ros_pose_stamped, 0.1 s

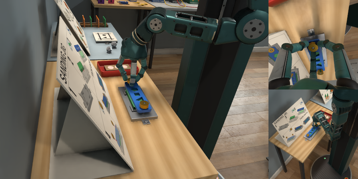R -33 -333 53, 0 0 -100, 49 87 0, 30, tips 0 -24 152, 20 11 151, -21 12 151. Base. Camera 673 -388 432, -86 8 -51, 5 100 9
pose: {position: {x: -0.0333, y: -0.3327, z: 0.0535}, orientation: {x: 0.255, y: 0.967, z: -0.001, w: 0.002}}
gripper: {position: 0.0301}
thumb: {thumb_x: 0.0000, thumb_y: -0.0236, thumb_z: 0.1516}
index: {index_x: 0.0197, index_y: 0.0114, index_z: 0.1511}
middle: {middle_x: -0.0205, middle_y: 0.0118, middle_z: 0.1511}
base: {forward: 0.0000, left: 0.0000, turn_left: 0.000}

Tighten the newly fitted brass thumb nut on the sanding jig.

pose: {position: {x: -0.0334, y: -0.3328, z: 0.0534}, orientation: {x: 0.263, y: 0.965, z: -0.001, w: 0.002}}
gripper: {position: 0.0260}
thumb: {thumb_x: 0.0000, thumb_y: -0.0210, thumb_z: 0.1526}
index: {index_x: 0.0177, index_y: 0.0104, index_z: 0.1531}
middle: {middle_x: -0.0185, middle_y: 0.0109, middle_z: 0.1531}
